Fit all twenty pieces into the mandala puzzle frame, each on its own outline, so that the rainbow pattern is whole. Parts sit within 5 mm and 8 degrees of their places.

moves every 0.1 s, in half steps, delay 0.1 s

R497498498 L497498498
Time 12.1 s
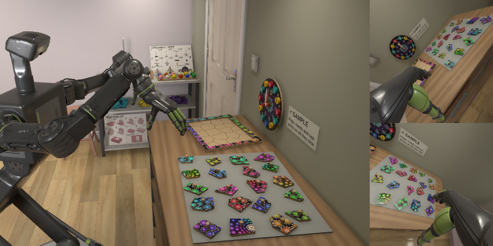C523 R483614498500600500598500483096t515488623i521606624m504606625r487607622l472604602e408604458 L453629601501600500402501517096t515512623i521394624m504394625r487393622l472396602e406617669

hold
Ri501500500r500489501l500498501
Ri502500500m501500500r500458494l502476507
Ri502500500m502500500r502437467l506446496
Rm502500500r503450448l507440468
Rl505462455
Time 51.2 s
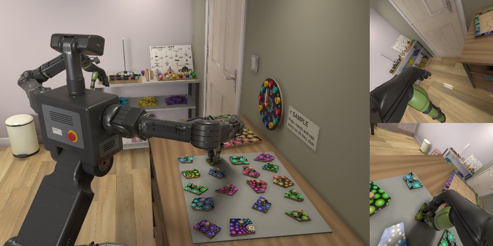C523 R531680566500600500450500586009t515534625i524558626m506558626r490540566l479539560e515612482 L386629663500600501451501413096t515512623i521394624m504394625r487393622l472396602e306617641

Rt500504499i499499499
R500488500t500504499r500500497l500500497
R499474502i500499500r500500498
R503460510500506500500r500501498l500501498
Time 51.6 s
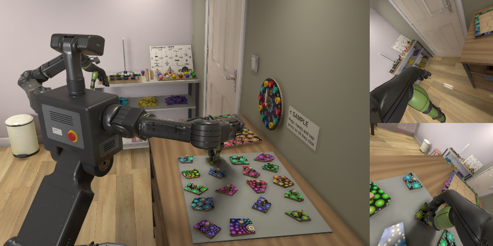C523 R531679566500600500450500586007t516535624i523557625m507558625r490540563l479539557e515612482 L386629663500600501451501413096t515512623i521394624m504394625r487393622l472396602e306617641

R509452521500512500500
R522458542500522500500
R531468564498534499500
R544480587498546499500
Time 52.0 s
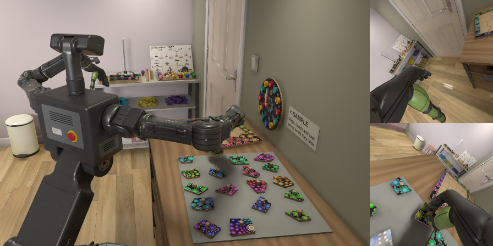C523 R536669574500600500465500593007t516536624i523557625m507558625r491541561l479540556e517617485 L386629663500600501451501413096t515512623i521394624m504394625r487393622l472396602e306617641

R552488603500556500500e530584575
R556494611500562500500t499504499r499501499l500500499e529570594
R557496614501562498500t499505499m499496499r499501498e524558605
R555498612500562497500i500498500l500500499
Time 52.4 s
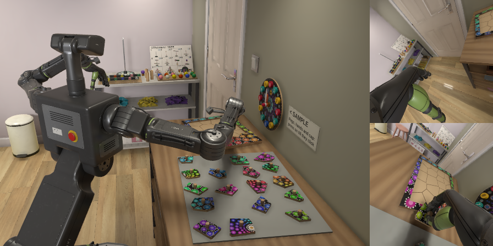C523 R548668597499600500507500600007t515536624i523557625m507558625r490542560l478540555e523633504 L386629663500600501451501413096t515512623i521394624m504394625r487393622l472396602e306617641

R555498610500562497500
R556498611500562497500r500500499l501500499
R556498611500560497500
R554500607500558497500
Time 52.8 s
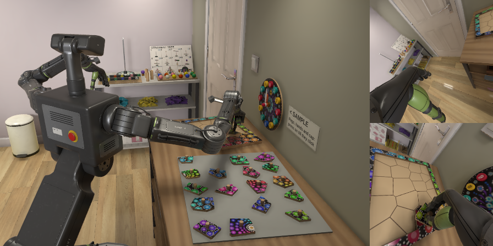C523 R558668619498600499545501589006t515536624i524556625m506558626r490542559l479540554e523638524 L386629663500600501451501413096t515512623i521394624m504394625r487393622l472396602e306617641

R548500598501554496500
R540504582501546496500
R532508562501536496500
R523514541500526497500
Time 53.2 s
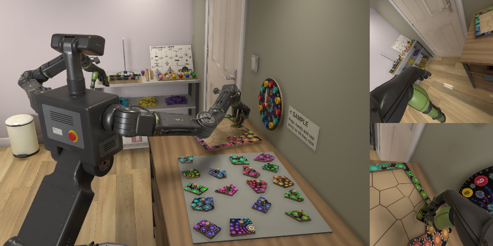C523 R568669639499600500574501567006t515536624i524556625m506558626r490541559l479540554e518635552 L386629663500600501451501413096t515512623i521394624m504394625r487393622l472396602e306617641

R514520522500516497500
R509524509
R503524500
R500516497
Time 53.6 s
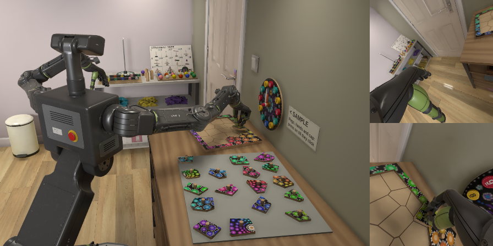C523 R571674643500600500581500559006t515536624i524556625m506558626r490541559l479540554e513633563 L386629663500600501451501413096t515512623i521394624m504394625r487393622l472396602e306617641

hold
hold
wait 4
R500498497500496500500
R500500497500492500500
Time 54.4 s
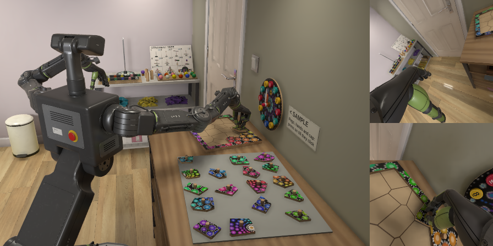C523 R571675644500600500580500560006t515536624i524556625m506558626r490541559l479540554e513634563 L386629663500600501451501413096t515512623i521394624m504394625r487393622l472396602e306617641

R500504497500492500500
R500508497
R500510497
R498510499
